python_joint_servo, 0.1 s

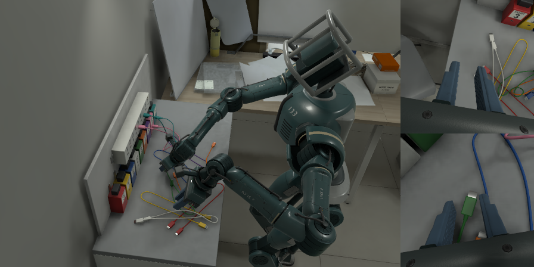R joints 77 -13 -101 48 51 -82 104, 589 41 24, 47 -32 -82, -56 -83 0, 33. L joints 120 87 -102 116 82 -75 31, 463 410 260, 57 0 -82, 1 -100 0, 22. Torso joints 383. Base. Camera 313 1136 1175, 9 -75 -65, -99 -13 2
right.servo_j([1.348, -0.222, -1.755, 0.842, 0.886, -1.440, 1.810])
right.gripper.move(0.033)
left.servo_j([2.088, 1.514, -1.788, 2.024, 1.426, -1.303, 0.537])
left.gripper.move(0.022)
torso.move(0.383)
base.move(0.000, 0.000, 0.000)

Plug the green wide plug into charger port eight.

right.servo_j([1.331, -0.229, -1.760, 0.823, 0.876, -1.424, 1.808])
left.servo_j([2.088, 1.513, -1.788, 2.023, 1.426, -1.302, 0.537])
